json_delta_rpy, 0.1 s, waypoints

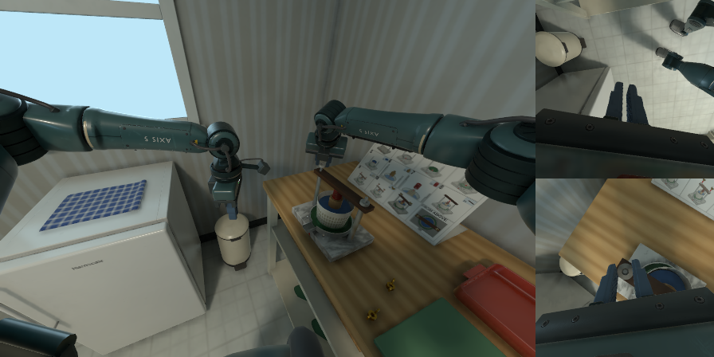R 681 -83 1090, 49 -10 -86, -21 -98 -1, 23. L 441 163 1044, 1 1 -100, -99 -16 -1, 8. Base. Head 10 34. Camera 116 15 1392, 81 14 -56, 17 -99 0

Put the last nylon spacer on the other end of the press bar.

{"right": {"position": {"x": 0.0, "y": 0.0, "z": -2.8}, "rotation": {"roll": 0.0, "pitch": 0.3, "yaw": -0.1}, "grip": 0.00}, "left": {"position": {"x": 0.2, "y": -0.2, "z": -0.6}, "grip": 0.08}, "base": {"forward": -0.5, "left": -0.3, "turn_left": 0.0}}
